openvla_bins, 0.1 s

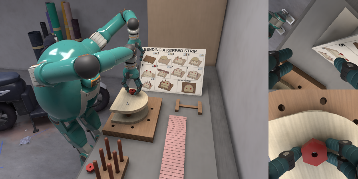R -12 7 1077, 5 84 54, 90 19 -39, 33, tips 0 -25 146, 12 26 147, -12 25 147. L 6 -197 1275, 6 84 54, 93 -24 28, 62, tips 0 40 146, 12 -39 147, -12 -39 147. Base. Camera 739, -6 -84 -53

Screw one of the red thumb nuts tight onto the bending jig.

128 128 128 130 157 146 35 128 135 126 128 123 126 128 124 127 128 128 128 128 128 128 125 128 128 128 128 128 128 128 128 128 128 128 128
